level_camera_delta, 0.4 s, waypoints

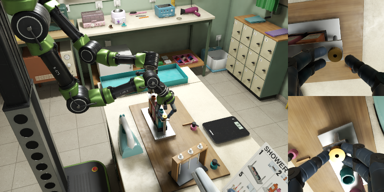R 83 836 957, 0 100 -1, -100 0 0, 16, tips 0 -17 145, 12 17 147, -12 16 146. L 13 822 1188, -1 100 0, -9 0 100, 30, tips 0 23 145, 12 -24 146, -12 -24 146. Base. Camera 1006, -2 59 81, 100 3 0

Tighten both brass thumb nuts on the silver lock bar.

R500501500500500500486t500509497i500490496m500492497 L499516500499500500498t500500500i500501500m500501500 B500500500
